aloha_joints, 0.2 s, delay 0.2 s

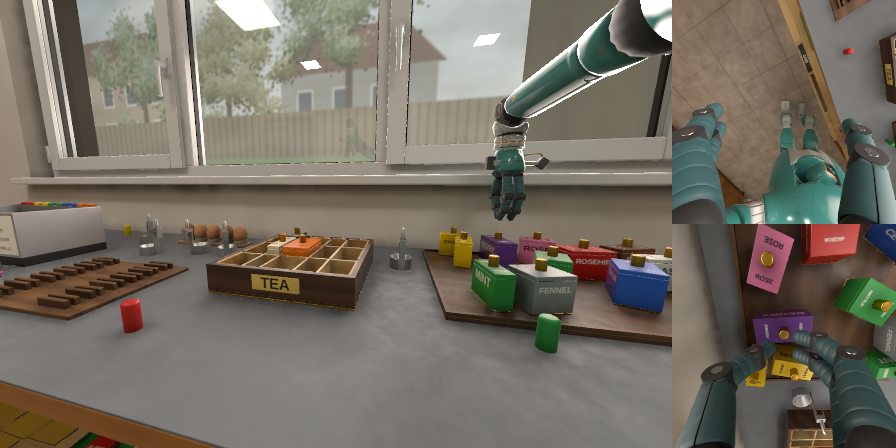R joints 67 111 -77 47 -53 83 7, 294 -776 135, -1 3 -100, -57 82 3, 18, tips 0 -18 146, 12 17 147, -12 17 147. L joints 142 58 -76 75 -61 115 -34, 486 145 416, 0 0 -100, 0 -100 0, 126, tips 0 75 145, 12 -74 147, -12 -74 147. Torso joints 416. Base. Head -46 9. Camera 165 -67 205, 69 -71 -16, -72 -70 0
[2.472, 1.006, -1.319, 1.309, -1.073, 2.009, -0.594, 1.00, 0.000, 0.075, 0.145, 0.012, -0.074, 0.147, -0.012, -0.074, 0.147, 1.163, 1.941, -1.347, 0.818, -0.921, 1.444, 0.122, 0.14, 0.000, -0.018, 0.146, 0.012, 0.017, 0.147, -0.012, 0.017, 0.147, 0.416, 0.000, 0.000, 0.000, -0.801, 0.161]

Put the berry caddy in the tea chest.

[2.472, 1.006, -1.319, 1.309, -1.073, 2.009, -0.594, 1.00, 0.000, 0.075, 0.145, 0.012, -0.074, 0.147, -0.012, -0.074, 0.147, 1.107, 1.904, -1.388, 0.831, -0.858, 1.357, 0.121, 0.07, 0.000, -0.013, 0.146, 0.012, 0.013, 0.147, -0.012, 0.011, 0.147, 0.416, 0.000, 0.000, 0.000, -0.801, 0.161]
